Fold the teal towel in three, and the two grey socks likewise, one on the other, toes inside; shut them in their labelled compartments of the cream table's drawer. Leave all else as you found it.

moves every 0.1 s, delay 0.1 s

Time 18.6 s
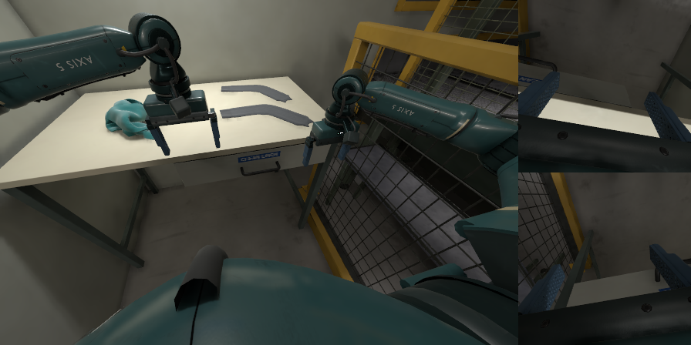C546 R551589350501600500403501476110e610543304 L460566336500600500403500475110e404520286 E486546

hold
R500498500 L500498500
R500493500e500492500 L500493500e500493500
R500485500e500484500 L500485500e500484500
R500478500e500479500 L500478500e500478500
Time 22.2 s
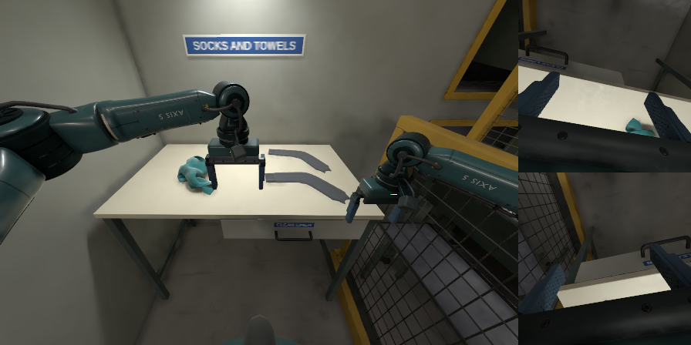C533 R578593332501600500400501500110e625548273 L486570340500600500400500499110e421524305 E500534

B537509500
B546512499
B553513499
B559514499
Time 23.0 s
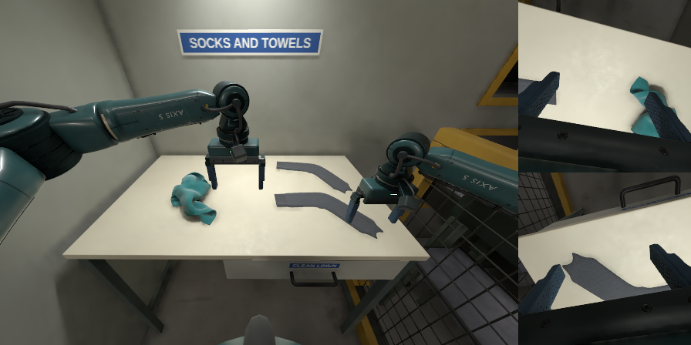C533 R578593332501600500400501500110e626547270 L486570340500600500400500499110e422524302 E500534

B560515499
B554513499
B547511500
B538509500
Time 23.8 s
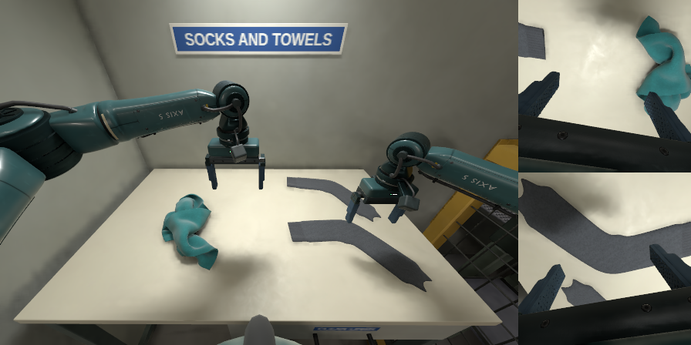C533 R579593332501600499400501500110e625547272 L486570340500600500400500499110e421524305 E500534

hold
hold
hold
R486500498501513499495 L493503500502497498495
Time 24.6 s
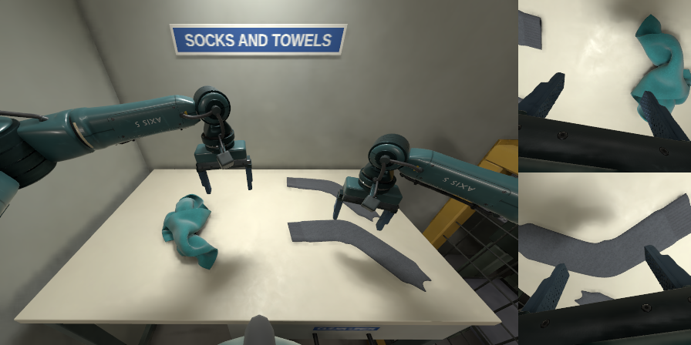C533 R565594330504600503410502543094e621549278 L479573340507600506401507489094e412526302 E500534

R450501493504551498492 L473508500506488492493
R449502493503551498500e465497534 L472509500507488492500
R450502493503551497493e463488533 L471510500507488492493
R450503492502551497500e459487531 L471511500506488492500
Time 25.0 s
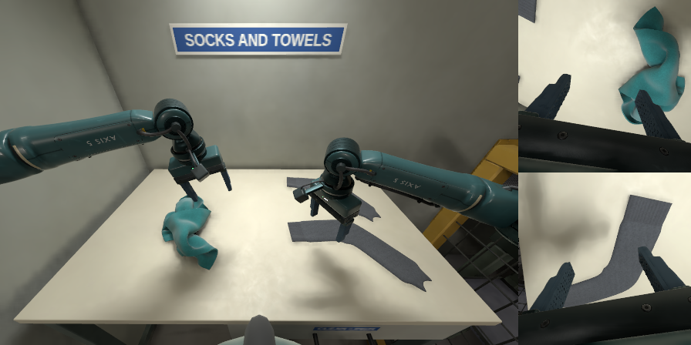C533 R544594328510599504463500593079e608550292 L467576340516597519406521473079e396530294 E500534

R449505491501551498493e456488528 L472513501506488492492
R449508492501551499500e454495524 L472515501507488492500
R449509492500551499492 L471517500507489492493
R448510491498551500500 L471517500507489492500
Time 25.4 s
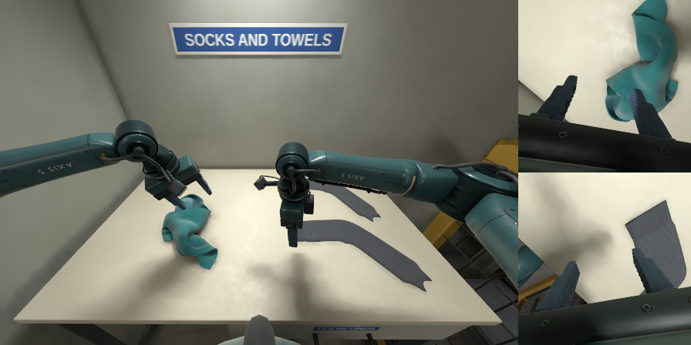C533 R522597324514599497535498594065e590545304 L455582340523592531415535460064e383536281 E500534

R447512490497551500493 L471519500506488492493
R447514491497551501500 L471521501506488492500
R446515491496551502493 L471523500507488492493
R446516492496551502500 L471523500507488492500
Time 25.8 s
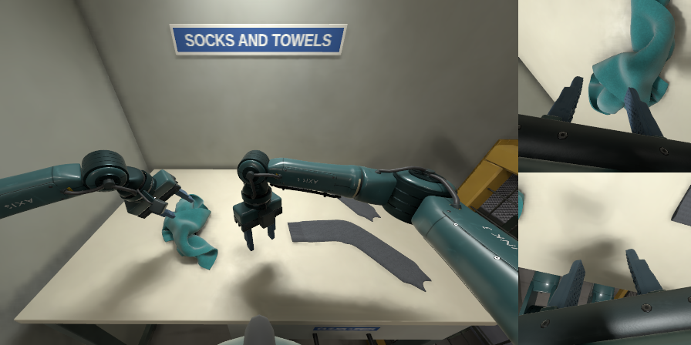C533 R500602320506599484589501545050e571551309 L443591341527585544428549450050e374542267 E500534

R445517493496550502493 L471523500507488492493
R446517493496550503500 L471523501506488492500
R449516494496548503496 L472523500506489493496
R457513496496540503500 L477519500505491494500
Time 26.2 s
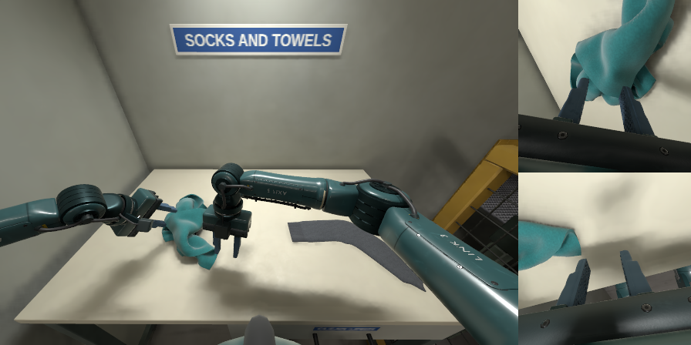C533 R477609316489597480596505473036e557558309 L430601341528577557444561444037e369545253 E500534

R468510497497530502500 L482514500504493495500
R483505499499517501500 L491507500
hold
L500500500
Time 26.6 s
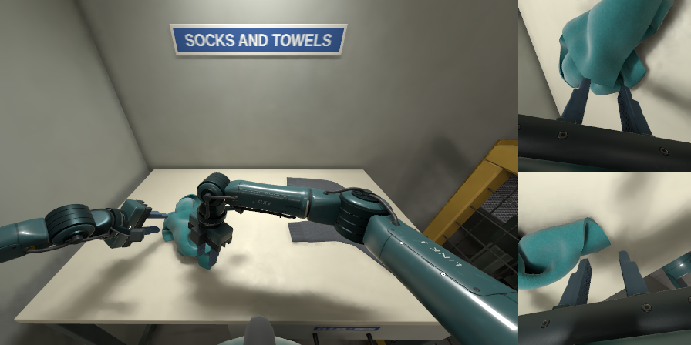C533 R465613315480596482580505440036e549562308 L424606341527573563452567443036e368545247 E500534

hold
hold
hold
R501513502 L502512507500499500500
R501525504 L503523513
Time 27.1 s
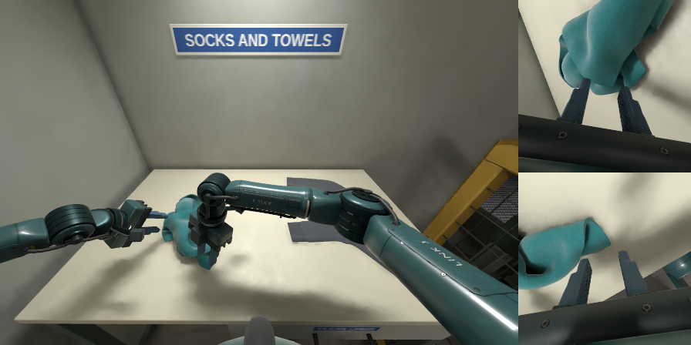C533 R465613315480596482580506440036e550562308 L424606341527573563452567443036e368545247 E500534

R500527503 L502526510500500500500
R500521501 L500520504
R500512499 L500511500
L500504500
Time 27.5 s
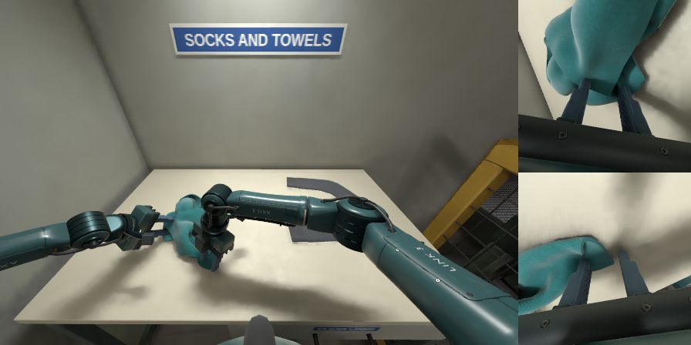C533 R465623317480596482580506440036e549566306 L425615344526573563452567443036e369549253 E500534

hold
hold
R499505501500500500491 L501498502500500500490
R497506502500500500482 L502497503500500500490
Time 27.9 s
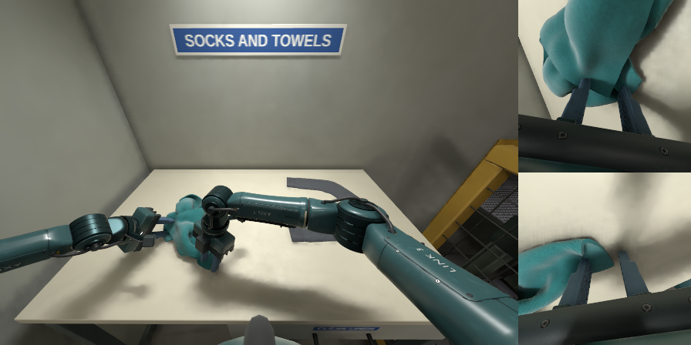C533 R465623317479596483580507440036e549566306 L425616344526573563452567443036e369549253 E500534

R496506503501500501500 L502497504500500500490
R496505503501500502481 L502497504500500500490
R498505502502500503500 L502496503500500500490
R498505502503500504495 L503496503500500500492e500496503
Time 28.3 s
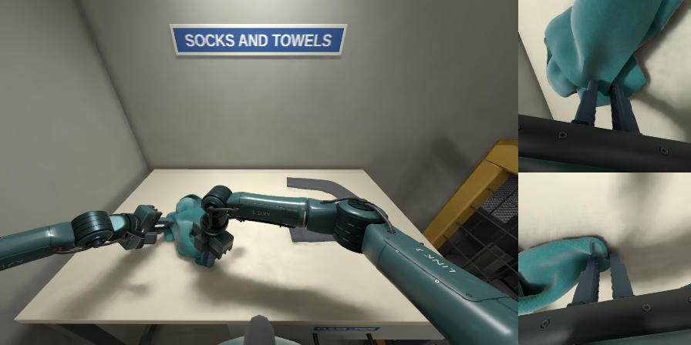C533 R463623318476596485580511441011e549567306 L426615346526573564452567443016e370549254 E500534

R497505502503501504495 L503497503500500500494
R497505503503501504500 L502497504
R498505502502500503500
hold
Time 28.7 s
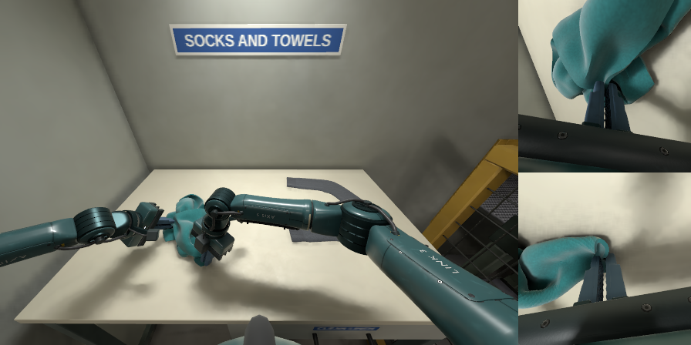C533 R462623319470595490579519441006e552568306 L427613347526573564452567443004e370548256 E500534

hold
hold
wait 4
R506491498506493502500 L502488493496499497500
R514475494512486504500 L504474485492498493500
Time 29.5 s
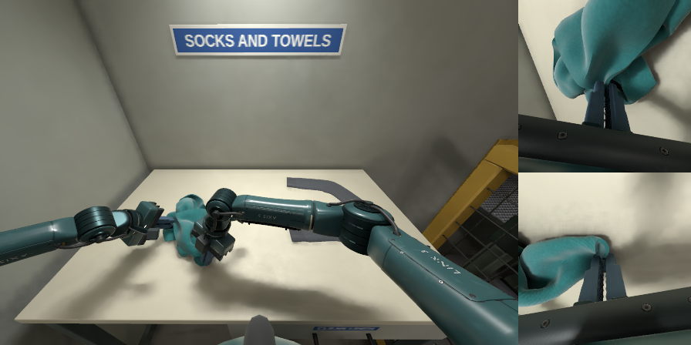C533 R462623319469595490579520441006e552568306 L427613347526573564452567443004e370548256 E500534

R521459490516480506500 L507461478489498491500
R525452488518477506500 L509456474487498490500
R527449488519475506500 L510454473486498489500
R527448487519475506490 L510454473485498488500
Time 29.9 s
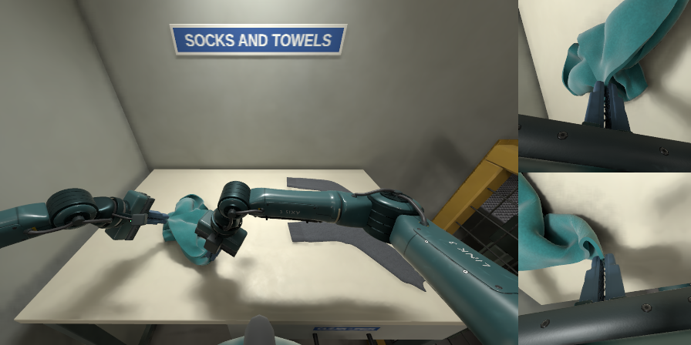C533 R470608316463593502588536470004e566561308 L429598338534577554462563432004e368544249 E500534

R526449487519475506500 L510454473485498488500
R526449488519475506500 L509454473486498488500
R526448488519475506500 L509454473486498489500
R526448488520475506500 L509453473486498489500
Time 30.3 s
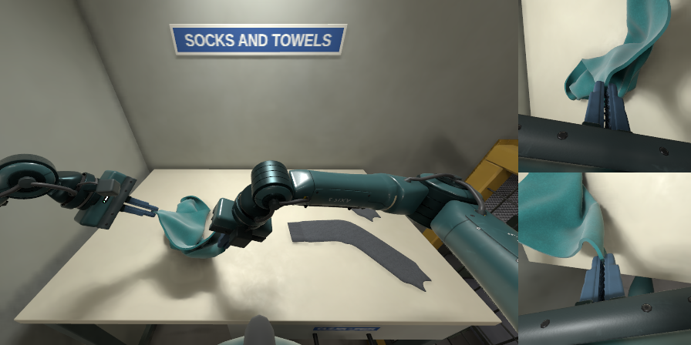C533 R481586310452587512588546514003e582551307 L434579327546580539475554419004e367541243 E500534

R526448487520474507500 L510453473485498489500
R526448487519475507500 L509452474485497488500
R524447488518476506500 L509451475486497489500
R522446489517477505500 L508450477487498489500
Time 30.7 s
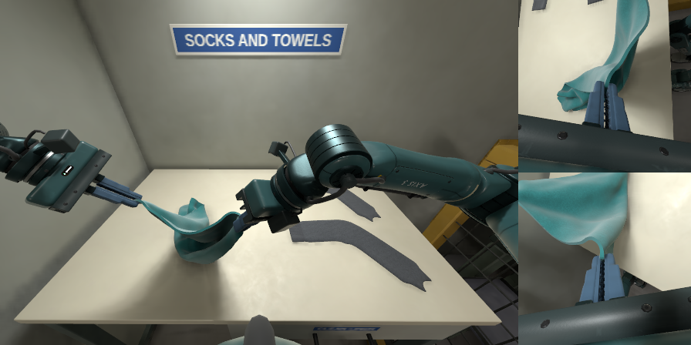C533 R492564305439578516570543557003e598544300 L438558315558578524485539409004e367539242 E500534

R518444491516479505500 L507449481488498490500
R515443493515481505500 L506448484489498491500
R513442494514482505500 L505447486490498492500e504488515
R512441494513483505500 L505447487490499492500e505483516
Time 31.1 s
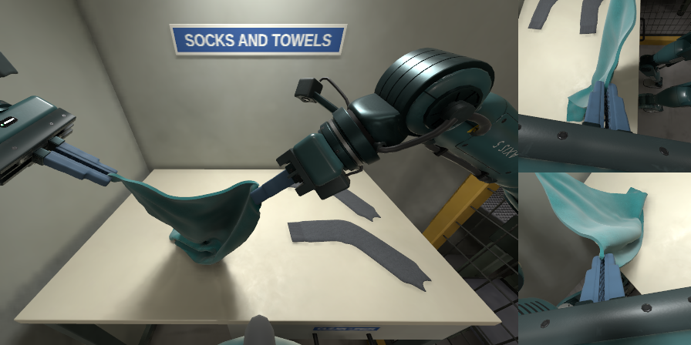C533 R501541301429569513546530584003e606538294 L441537306568572513493525403004e367537246 E500534

R512441495512483504500 L505447488491499493500e506484519
R512441495512483504500 L505447488491498493500e507484519
R511442494513484504500 L504447488491498492500e508483518
R511444494513485505500 L504448488491499492500e508483516
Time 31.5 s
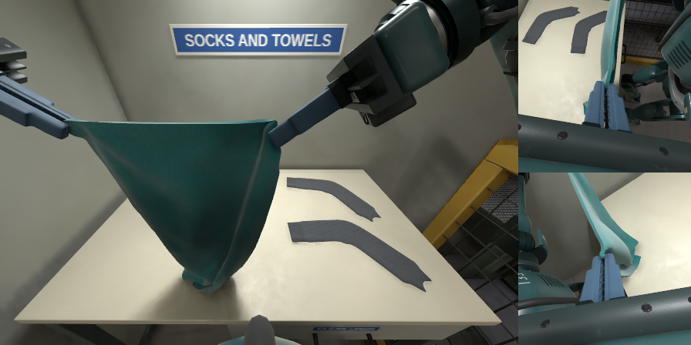C533 R506515299422563507521516596003e605531294 L443514301576565506497512401004e370530253 E500534

R509453495510487504500 L504457490492499493500e508484514
R507465497507490503500 L503468493494499495500e506488509
R504480498505494502500 L501482497
R502493499502498501500 L500493499
